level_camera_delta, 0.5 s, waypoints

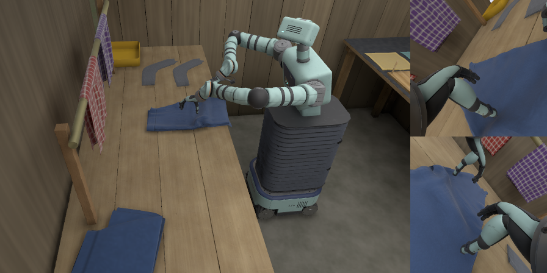R 57 1030 1552, -15 99 -5, -94 -16 -31, 72, tips 12 -3 104, 18 82 105, 3 81 106. L -47 1025 1398, -10 99 5, 94 11 -31, 72, tips 13 3 105, 18 -82 105, 3 -81 105. Base. Camera 1893, 2 66 75, 100 -4 0

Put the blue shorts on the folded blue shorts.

R441506484503510487500t500500500i500500500m500500500 L530508463498472490499t500500500i500501500m500500500
